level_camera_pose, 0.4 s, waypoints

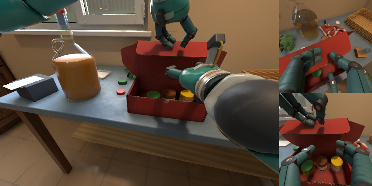R 139 112 317, 8 14 99, 100 0 -8, 55, tips 0 -36 145, 12 36 147, -12 36 146. L 117 47 376, 45 71 53, 77 -1 -64, 19, tips 0 20 145, 12 -18 147, -12 -16 146. Base. Head 12 32. Camera 286, 0 53 85, 100 0 0
R535528329508514599600500492055t500500500i500500500m500500500 L529512344545571553577499436019t500500500i500500500m500500500 B500500500 E500500

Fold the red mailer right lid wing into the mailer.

R542528325499514599600499501055 L530514348545572553577499436021m500496502
